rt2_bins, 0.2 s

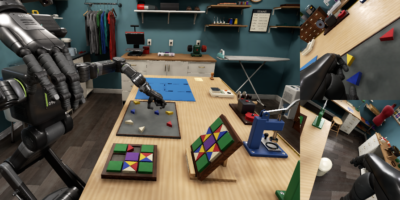R 556 -397 418, 0 0 -100, 100 0 0, 96, tips 15 -12 123, 21 106 124, 4 106 125, -13 107 122, -28 104 102. L 433 416 35, 4 3 -100, -89 -45 -5, 24, tips 17 -20 107, 16 -74 107, 7 -44 74, -10 -40 66, -22 -39 59. Camera 854 -631 540, -38 85 -36, 91 41 2

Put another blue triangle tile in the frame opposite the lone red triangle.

0 128 128 128 128 128 128 0 128 128 128 128 128 128 128 128 128 128 128 128 128 128 128 129 128 122 128 128 126 191 128 128 128 128 128 128 128 128 128 128 128 128 128 128 128
